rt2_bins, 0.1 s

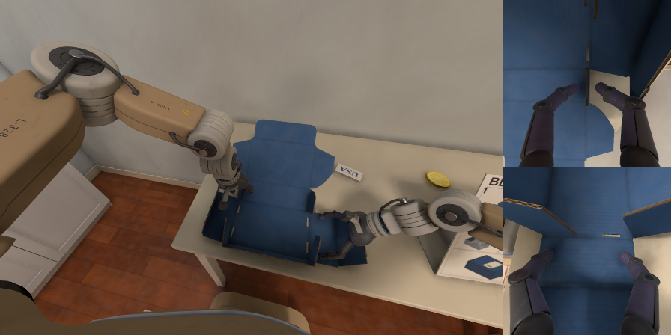R 389 -148 797, -1 62 -78, 100 2 1, 106, tips 0 -62 146, 0 61 147. L 451 139 859, 32 -4 -95, -2 100 -5, 25, tips 0 21 146, 0 -20 147. Base. Camera 118 17 1372, 65 15 -75, 22 -98 0

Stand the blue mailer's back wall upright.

0 128 128 128 128 128 128 40 128 128 128 128 128 128 128 128 128 128 128 128 225 128 128 128 128 128 128 128 128 128
